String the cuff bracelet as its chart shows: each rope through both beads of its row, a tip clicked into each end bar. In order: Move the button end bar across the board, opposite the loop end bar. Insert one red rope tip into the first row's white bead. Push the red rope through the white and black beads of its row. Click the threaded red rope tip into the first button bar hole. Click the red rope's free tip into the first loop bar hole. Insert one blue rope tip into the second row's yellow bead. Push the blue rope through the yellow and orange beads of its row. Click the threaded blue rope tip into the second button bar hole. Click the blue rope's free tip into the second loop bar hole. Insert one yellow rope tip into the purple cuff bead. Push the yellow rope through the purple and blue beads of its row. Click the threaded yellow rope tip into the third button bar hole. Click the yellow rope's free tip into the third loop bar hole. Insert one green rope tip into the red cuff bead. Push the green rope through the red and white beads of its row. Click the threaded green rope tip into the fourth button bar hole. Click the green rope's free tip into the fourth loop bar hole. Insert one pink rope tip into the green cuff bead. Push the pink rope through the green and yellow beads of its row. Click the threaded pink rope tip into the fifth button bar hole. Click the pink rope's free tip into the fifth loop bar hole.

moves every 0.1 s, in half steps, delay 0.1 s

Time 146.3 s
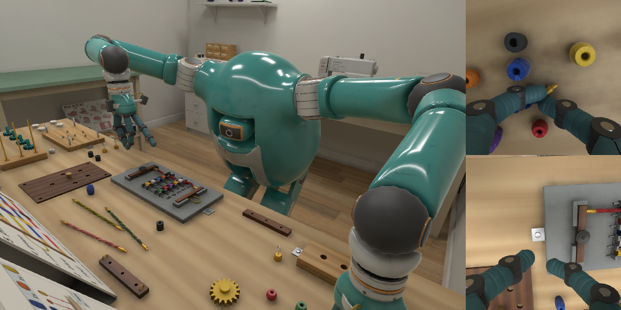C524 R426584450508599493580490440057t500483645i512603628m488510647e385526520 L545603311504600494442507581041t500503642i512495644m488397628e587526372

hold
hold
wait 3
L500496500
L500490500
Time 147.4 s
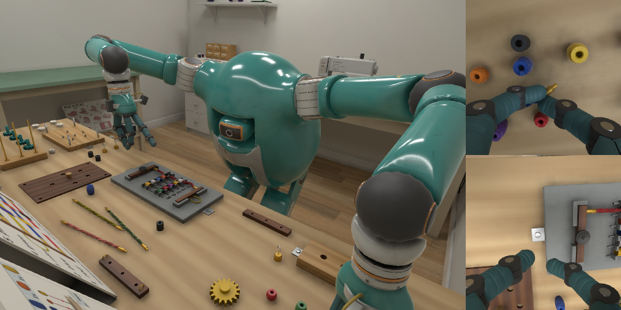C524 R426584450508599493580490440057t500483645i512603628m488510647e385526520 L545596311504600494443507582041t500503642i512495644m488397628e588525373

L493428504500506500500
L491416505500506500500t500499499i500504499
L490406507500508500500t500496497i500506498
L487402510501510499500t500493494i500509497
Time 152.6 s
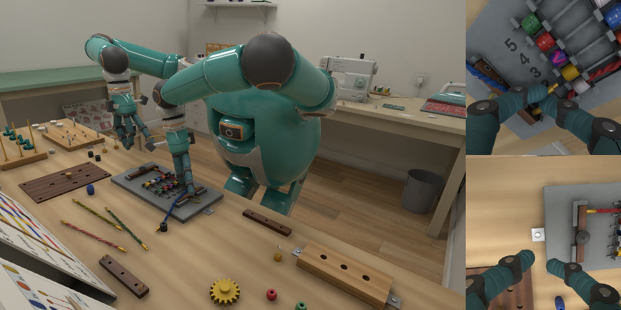C524 R426584450508599493580490440057t500483645i512603628m488510647e385525520 L472598421519598489484515598041t500505642i512496645m488397628e515514382

hold
L494502503496500496500
L490504504492498491500
L489504505493498493500
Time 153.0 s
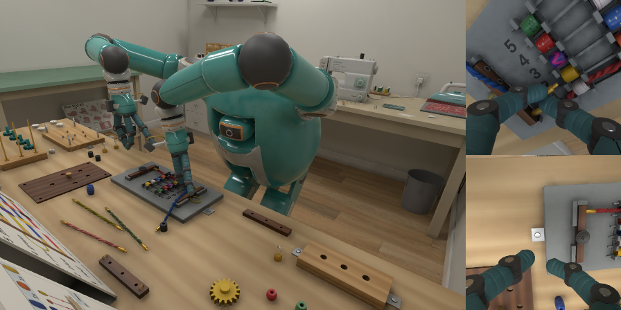C524 R426584450508599493580490440057t500483645i512603628m488510647e385525520 L471598421522596486484518597041t500505642i512496645m488397628e511515384

L491502505
L491500505
L491500505
L491500505
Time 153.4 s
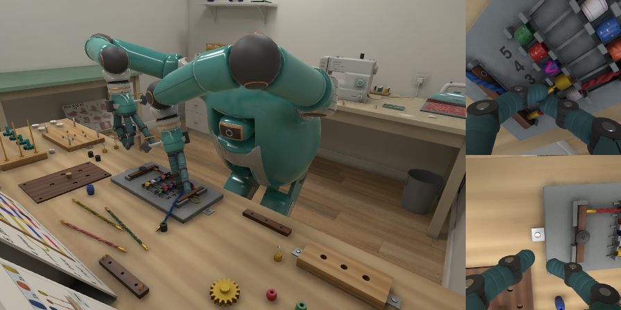C524 R426584450508599493580490440057t500483645i512603628m488510647e385525520 L469598422523596485484519597041t500505642i512496645m488397628e509515386

L494500505
hold
Lt500495498i500503497
Lt500491495i500503495
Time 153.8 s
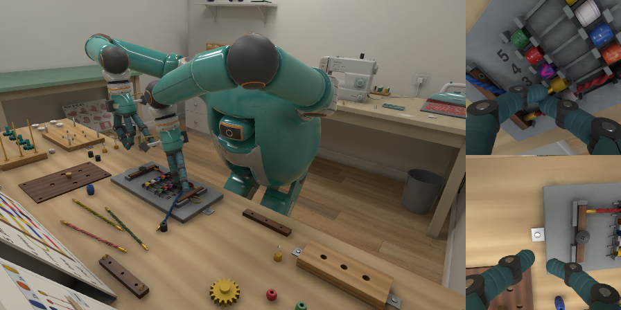C524 R426584450508599493580490440057t500483645i512603628m488510647e385525520 L468598423524596485484519597041t500504642i512496645m488397628e508515386

Lt500488492
Lt500487491i500507494
Lt500487491i500513494
L499500499t500487491i500515495
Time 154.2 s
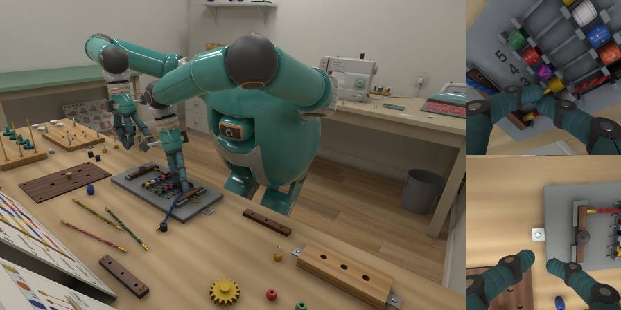C524 R426584450508599493580490440057t500483645i512603628m488510647e385525520 L468598423523596485484519597041t500502640i512492643m488397628e508515387

hold
hold
Lt500508504i500497502
Lt500513506i500495503
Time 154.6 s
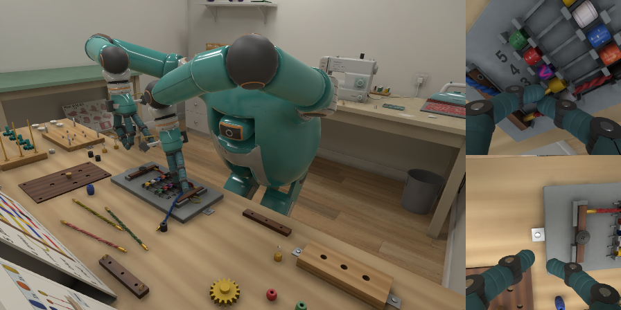C524 R426584450508599493580490440057t500483645i512603628m488510647e385525520 L468598423523596485484519597041t500503641i512493644m488397628e508515386

Lt500515507i500492504
Lt500515506i500492503
Lt500514504i500500499
Lt500512502i500504498
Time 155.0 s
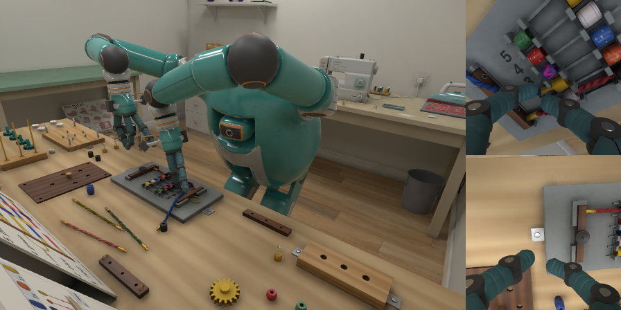C524 R426584450508599493580490440057t500483645i512603628m488510647e385525520 L468598422523596485484519597048t500507644i512486647m488397628e508515386

Lt500511501
Lt500510502i500503499
Lt500510505
Lt500510507
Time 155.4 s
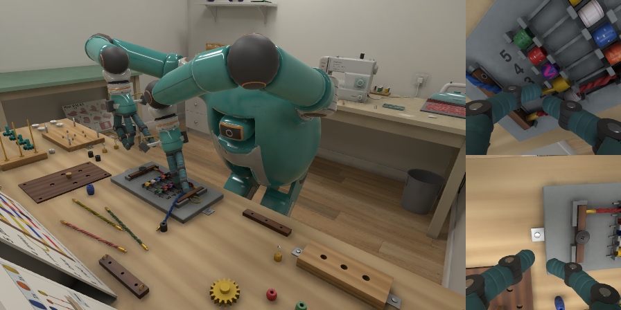C524 R426584450508599493580490440057t500483645i512603628m488510647e385525520 L469598422524596485484520597047t500508641i512490645m488397628e508515386

Lt500509508
Lt500508508
Rt500505500i500495504m500511500 Lt500510508
Ri500487510m500513500 Lt500511506
